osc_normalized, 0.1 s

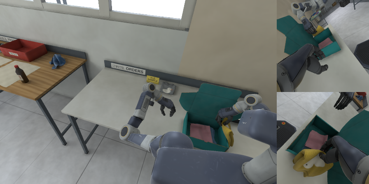R 510 -88 168, -5 -21 -98, -1 98 -21, 1, tips 15 41 123, 21 56 125, 4 57 125, -13 53 122, -28 55 109. L 454 271 171, -3 -19 -98, -13 97 -18, 27, tips 15 -26 125, 21 -68 126, 4 -68 126, -12 -69 122, -28 -70 110. Base. Camera -215 272 923, 71 23 -66, 34 -94 4

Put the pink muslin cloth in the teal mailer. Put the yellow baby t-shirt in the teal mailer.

[0.000, 0.046, -0.013, -0.046, 0.001, 0.000, 1.00, 0.000, 0.000, 0.000, 0.000, 0.000, 0.000, 0.000, 0.000, 0.000, 0.000, 0.000, 0.000, 0.000, 0.000, 0.000, 0.000, 0.000, 0.000, 0.000, 0.000, 0.000, 0.42, 0.000, 0.000, 0.000, 0.000, 0.000, 0.000, 0.000, 0.000, 0.000, 0.000, 0.000, 0.000, 0.000, 0.000, 0.000, 0.000, 0.000, 0.000]
